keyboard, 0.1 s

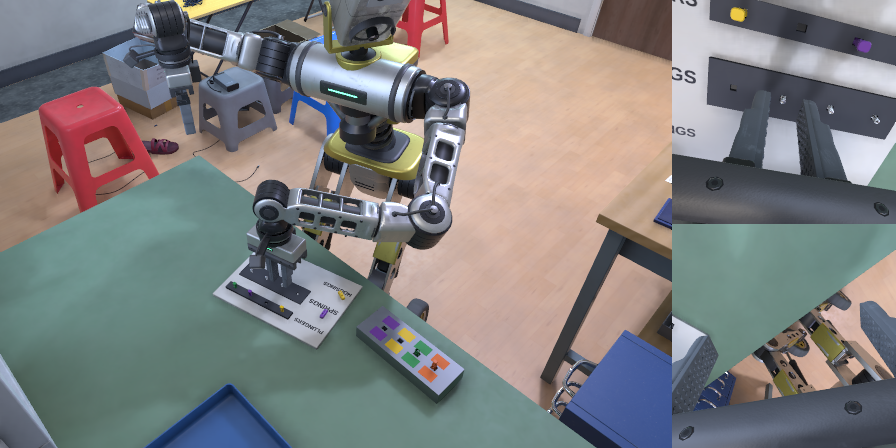R -329 622 1024, 0 100 0, -31 0 95, 110. L -120 841 744, 0 100 0, -86 0 52, 22. Base. Camera 879, 0 68 73, 100 1 0

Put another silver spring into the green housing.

L> f4
